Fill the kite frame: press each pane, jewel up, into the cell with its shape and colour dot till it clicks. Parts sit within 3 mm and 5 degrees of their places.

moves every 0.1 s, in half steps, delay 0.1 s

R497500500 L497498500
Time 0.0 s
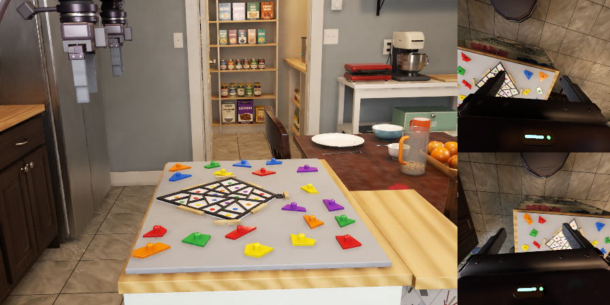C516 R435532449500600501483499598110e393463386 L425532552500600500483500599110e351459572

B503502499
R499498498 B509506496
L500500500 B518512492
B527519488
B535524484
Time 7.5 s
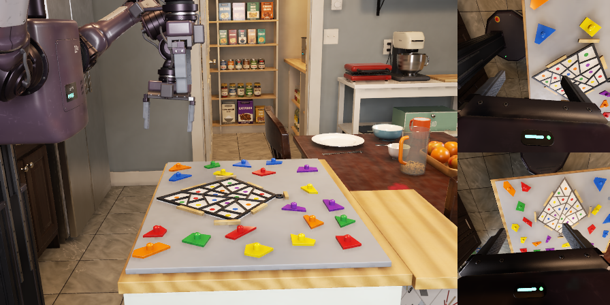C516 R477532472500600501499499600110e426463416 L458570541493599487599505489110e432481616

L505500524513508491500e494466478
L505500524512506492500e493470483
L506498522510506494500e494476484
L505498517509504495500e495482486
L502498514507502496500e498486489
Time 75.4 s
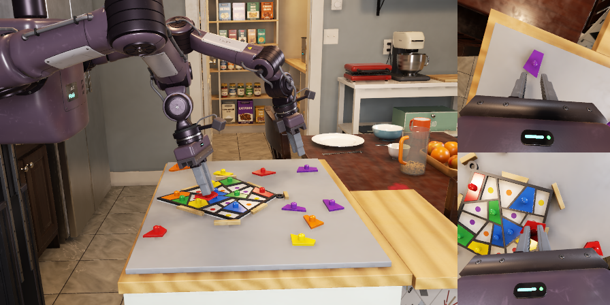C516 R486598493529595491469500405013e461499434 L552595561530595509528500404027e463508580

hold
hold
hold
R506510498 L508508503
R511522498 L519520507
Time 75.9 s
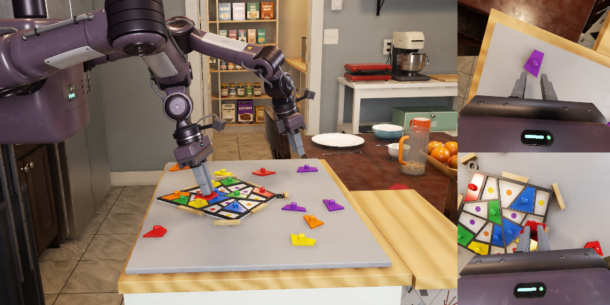C516 R487599493529595491469500405013e461500434 L553596562530595509528500404027e464509579

R511526498 L524526506
R507522496 L524526506
R502516499 L515526505e508560445
R497514500 L508522503e503556446
R497514500 L500520503
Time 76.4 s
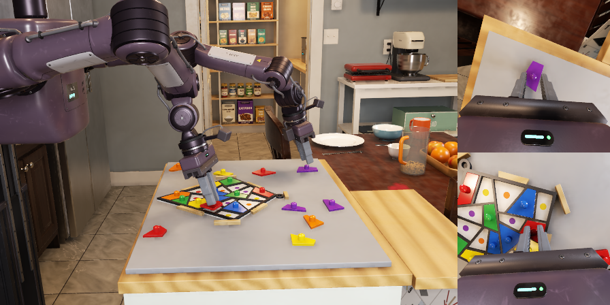C516 R489605492529595491469500405013e462503435 L560604563529595509528501404027e466520568

R497516500 L496514501
R497518500 L491514502
R497518500498500501510 L493510501500500500473
R497508500498500501508
R497496500 L496502501
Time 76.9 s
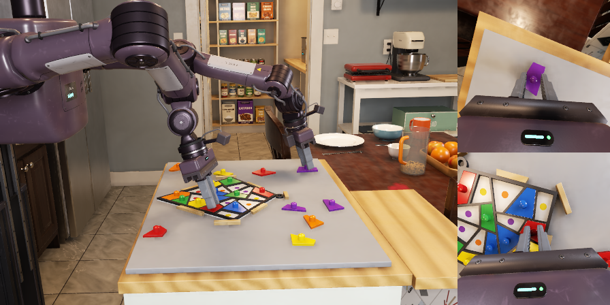C516 R489607492530595490469500405013e463504436 L560607563529595509527501404027e465525564

R497492500501500502500
L490496501
hold
hold
hold
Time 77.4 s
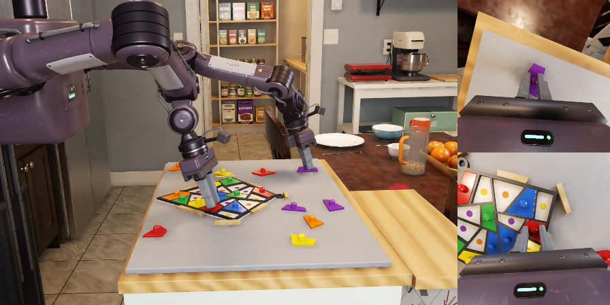C516 R489606492529595491469500405021e463504435 L560607563529595509528501404013e465524564

hold
hold
L490498501
R500500500
R502500499
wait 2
R499498498
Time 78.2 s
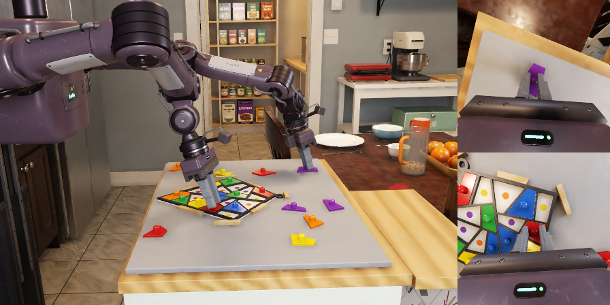C516 R490606492529595491469500405021e463504435 L560608563529595509528501404013e465524564

hold
R497488500 L490488501
R497468500 L490466501
R507454496500498500500 L480452496500494500500
R528452489500490503500e487472479 L456452480498486501500
R545458479502482506506e483474472 L437458465500482500500
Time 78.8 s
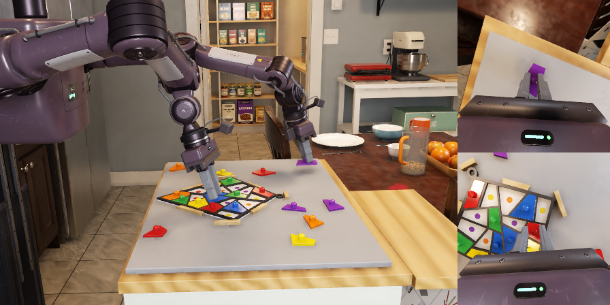C516 R493598491528596492472500404021e461499432 L557599561529595510532500405013e465515572

R563468471501476507500 L422468454500476500500
R574478467501470507500 L410480443498470501500
R585484463502468509500 L404488436500466503500
R589490459501466510500 L398494432501464502500e499478487
R589496459501466510500 L397500431501462502500e501466467
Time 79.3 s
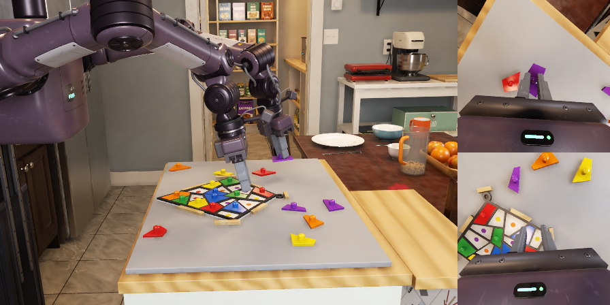C516 R514592481521598500500500400027e458497426 L533593546526595518558499418013e463507582

R586500462499466508500 L395506432500462503500e500458452
R583504464498466507500 L399512437500464503500e500460442
R576508468498470507500 L407518443501468502500e498470440
R566514472498474507500 L417522451501472502500e498480443
R554514477498478504500e523542560 L434520462501478502500e500496455
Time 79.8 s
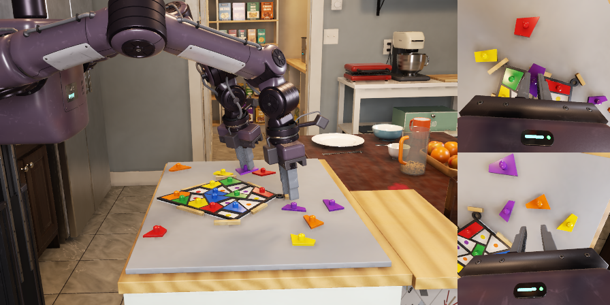C516 R537595472512599504529500404027e463501438 L508597529519595525580500440013e462497569

R528508486e513534536 L463512479498486501500e502504475
Le502506490
hold
hold
R496498501500500500500
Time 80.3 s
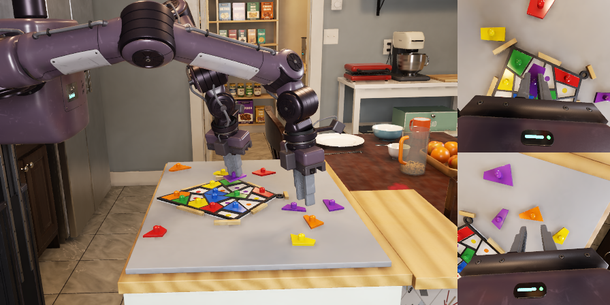C516 R541596470511599504534500406027e464505441 L504599527517595526584500445013e462497566

hold
L500498500
L500498500
R496498501
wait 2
R504508505 L501512507
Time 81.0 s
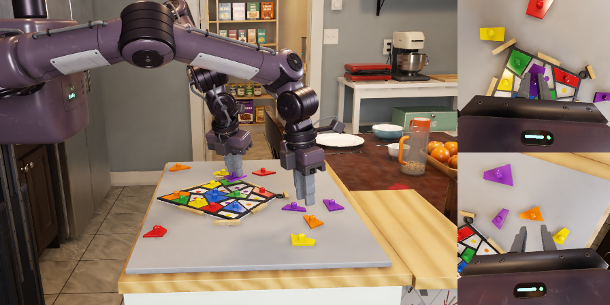C516 R541596470511599504534500406027e464505441 L504599526517595526584500445013e462497566

R512518508 L505524514
R514526509e510542542 L506526513
R512526511e510546539 L504520510
R508526506 L500516506
R504522505 L497514503
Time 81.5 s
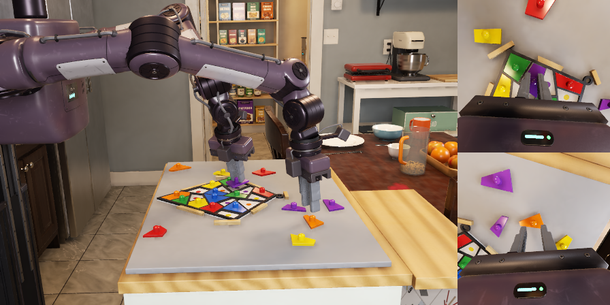C516 R545602472511599504534500406027e466513449 L506605529516595526584500445013e463500567

R498520501 L497514500
R496518501 L497516500
R496512498 L497518500
R497510500500500500473 L497522500500502500510
R497508500 L498510501501502502508
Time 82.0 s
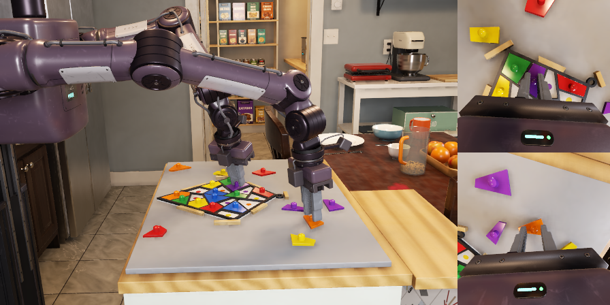C516 R545607472511599504534500406027e466517452 L505607529517595526584500446013e464502566

L498498501
R497500500 L498496501498500501500
hold
hold
hold
